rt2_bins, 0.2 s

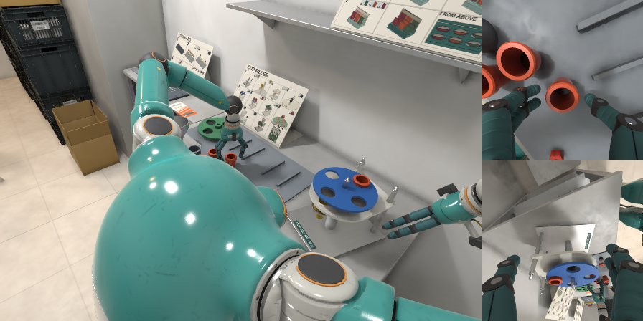R 426 -256 251, 13 41 -90, -95 32 1, 126, tips 0 -75 146, 12 74 147, -12 74 147. L 396 409 60, -1 0 -100, 91 -42 -1, 67, tips 0 42 145, 12 -41 146, -12 -41 147. Base. Camera -175 -291 748, 53 58 -62, 76 -64 4

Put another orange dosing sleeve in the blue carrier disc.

0 128 128 128 128 128 128 0 128 128 128 128 128 128 128 128 128 128 128 128 128 128 128 128 128 125 128 128 131 128 128 131 128 128 128 128
